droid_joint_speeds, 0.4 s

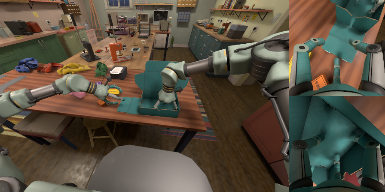R joints 113 13 -125 95 -86 72 45, 493 -51 18, -1 0 -100, -100 -8 1, 72, tips 0 -44 147, 38 22 147, -38 22 147. L joints 77 69 -81 112 -87 50 -101, 506 224 60, 36 -67 -65, -60 -70 38, 71, tips 0 44 147, 38 -21 146, -38 -22 147. Torso joints 288. Base. Camera 103 13 469, 73 10 -68, 14 -99 0

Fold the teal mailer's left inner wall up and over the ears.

[0.00, 0.00, 0.00, 0.00, 0.00, 0.00, 0.00, 0.46, 0.000, 0.000, 0.000, 0.000, 0.000, 0.000, -0.003, 0.000, -0.003, -0.02, 0.00, 0.00, 0.01, -0.01, -0.04, 0.02, 0.46, 0.000, 0.010, 0.000, 0.010, -0.007, 0.003, -0.007, -0.005, 0.000, 0.000, 0.000, 0.000, 0.000]
